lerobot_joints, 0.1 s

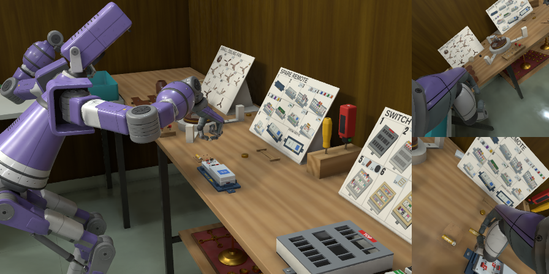R joints 122 65 -79 114 69 -81 45, 533 -266 83, -14 -8 -99, 99 4 -14, 0, tips 18 34 106, 19 54 108, 6 45 63, -11 42 56. L joints 148 135 -61 130 113 -97 -5, 199 440 202, 0 -1 -100, -100 9 0, 8, tips 18 -30 106, 18 -64 108, 6 -43 74, -10 -41 66. Torso joints 287. Base. Camera -70 -1825 696, 33 88 -34, 93 -36 -3
{"right_j1.pos": 121.6, "right_j2.pos": 65.1, "right_j3.pos": -78.6, "right_j4.pos": 113.7, "right_j5.pos": 68.6, "right_j6.pos": -80.7, "right_j7.pos": 44.9, "right_grip.pos": 0, "right_thumb_x.pos": 17.9, "right_thumb_y.pos": 34.2, "right_thumb_z.pos": 106.3, "right_index_x.pos": 19.4, "right_index_y.pos": 54.4, "right_index_z.pos": 107.8, "right_middle_x.pos": 6.2, "right_middle_y.pos": 44.6, "right_middle_z.pos": 62.9, "right_ring_x.pos": -10.7, "right_ring_y.pos": 42.4, "right_ring_z.pos": 56.3, "left_j1.pos": 147.6, "left_j2.pos": 135.0, "left_j3.pos": -61.1, "left_j4.pos": 129.9, "left_j5.pos": 113.1, "left_j6.pos": -97.2, "left_j7.pos": -4.6, "left_grip.pos": 8, "left_thumb_x.pos": 17.9, "left_thumb_y.pos": -30.4, "left_thumb_z.pos": 106.0, "left_index_x.pos": 17.6, "left_index_y.pos": -63.8, "left_index_z.pos": 108.2, "left_middle_x.pos": 6.3, "left_middle_y.pos": -43.1, "left_middle_z.pos": 74.3, "left_ring_x.pos": -10.0, "left_ring_y.pos": -40.5, "left_ring_z.pos": 65.8, "t1.pos": 286.8, "forward.pos": 0.0, "left.pos": 0.0, "turn_left.pos": 0.0}

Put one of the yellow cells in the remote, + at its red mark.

{"right_j1.pos": 121.2, "right_j2.pos": 70.7, "right_j3.pos": -78.2, "right_j4.pos": 117.1, "right_j5.pos": 63.9, "right_j6.pos": -79.7, "right_j7.pos": 40.8, "right_grip.pos": 0, "right_thumb_x.pos": 18.6, "right_thumb_y.pos": 37.6, "right_thumb_z.pos": 103.7, "right_index_x.pos": 20.2, "right_index_y.pos": 48.6, "right_index_z.pos": 104.6, "right_middle_x.pos": 6.1, "right_middle_y.pos": 44.7, "right_middle_z.pos": 62.9, "right_ring_x.pos": -10.7, "right_ring_y.pos": 42.5, "right_ring_z.pos": 56.2, "left_j1.pos": 147.6, "left_j2.pos": 135.0, "left_j3.pos": -61.1, "left_j4.pos": 130.0, "left_j5.pos": 113.1, "left_j6.pos": -97.2, "left_j7.pos": -4.5, "left_grip.pos": 8, "left_thumb_x.pos": 17.9, "left_thumb_y.pos": -30.2, "left_thumb_z.pos": 106.0, "left_index_x.pos": 17.4, "left_index_y.pos": -63.6, "left_index_z.pos": 108.1, "left_middle_x.pos": 6.3, "left_middle_y.pos": -43.2, "left_middle_z.pos": 74.5, "left_ring_x.pos": -10.0, "left_ring_y.pos": -40.5, "left_ring_z.pos": 65.3, "t1.pos": 286.7, "forward.pos": 0.1, "left.pos": 0.1, "turn_left.pos": 0.0}
